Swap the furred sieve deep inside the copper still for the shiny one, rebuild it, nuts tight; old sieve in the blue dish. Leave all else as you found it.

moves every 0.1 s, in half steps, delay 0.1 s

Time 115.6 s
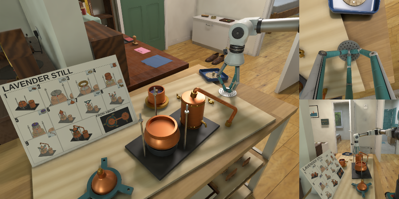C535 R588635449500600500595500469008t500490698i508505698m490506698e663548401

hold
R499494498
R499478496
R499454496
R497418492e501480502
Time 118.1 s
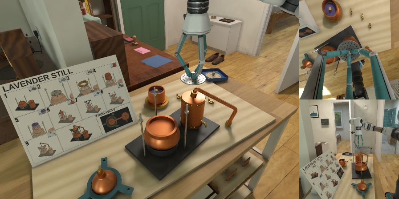C535 R527580391501600500595499469008t500490698i508505698m491506698e606526414

R393498395
R393498395
R401502400
R427528424e418500475
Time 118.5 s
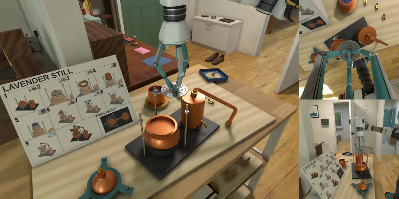C535 R509580374501600500595499469008t500490698i508505698m491506698e584524410

R458558456e458520490
R485586482
R498598494
R501594497
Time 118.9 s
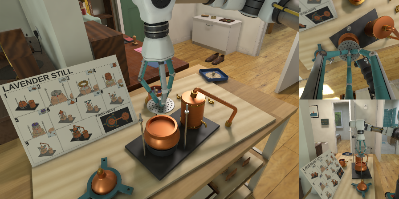C535 R501590367501600500595499469008t500490698i508505698m491506698e578528409

R501578497
R500550496
hold
hold
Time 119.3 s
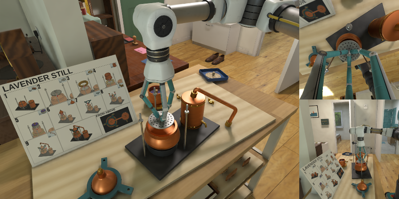C535 R501603367501600500595499469008t500490698i508505698m491506698e578534410

hold
R499498498
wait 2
R501510497
R503522497503500501500
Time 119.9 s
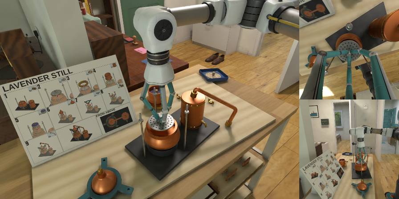C535 R501604367500600500595500469008t500490698i508505698m491506698e578534410

R503530497
R501528497
R500518496t500517494i476487489m524485489
hold
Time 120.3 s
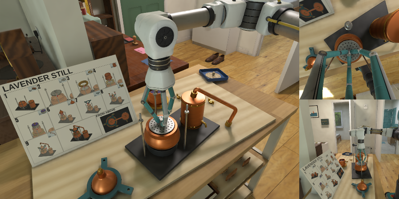C535 R501609367500600501595500469008t500490698i508505698m490506698e579536410

hold
hold
R499506498
R499514498
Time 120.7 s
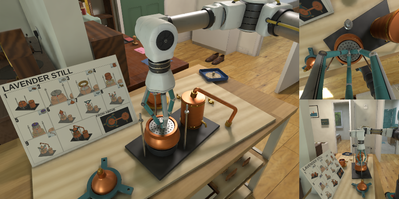C535 R501609367500600501595500469008t500489698i508505698m490505699e579537410

R499514498
hold
hold
hold
Rt500509497i488493495m513493495
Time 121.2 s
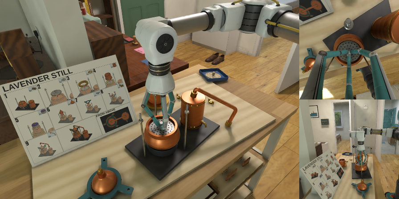C535 R501611367500600501595500469011t500488699i509506699m489506699e578538410

Rt500501500i500500501m500500501
Rt500499500i501500500m499500500
R501494497t500499500i501501500m499501500
R501472497t500498499i501501499m499501499
R500444496t500498500i502501500m498501500
R499414496t500491500i509505500m493504500
R499396496t500485501i514507501m488507501
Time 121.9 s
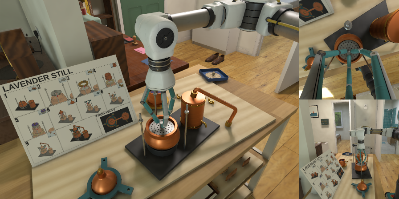C535 R501604367500600501595501469020t500483698i513508699m486508699e579534410

R499386498t500482501i517509501m485509501
R500388504t500482501i516509500m484509500
R498414535t500483500i516509500m484509500
R497444572t500483500i515509500m485509500
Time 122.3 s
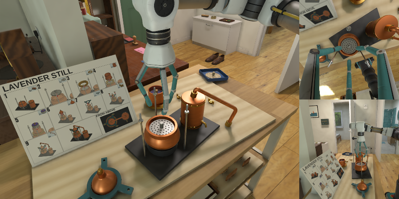C535 R501586368500600501595501469068t500459699i534520699m466520700e579526409

R494474611t500483500i515509500m485509500e538492511
R493490631t500483500i515509500m485509500
R494496639t500484500i515508500m485508500
R494498639t500484500i515508500m485508500
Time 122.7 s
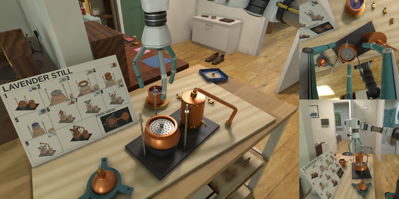C535 R500583388500600500595500469114t500436699i554531700m446531700e585525410

R494502641i510506500
R494508639
R493522637i502501500
R493540631
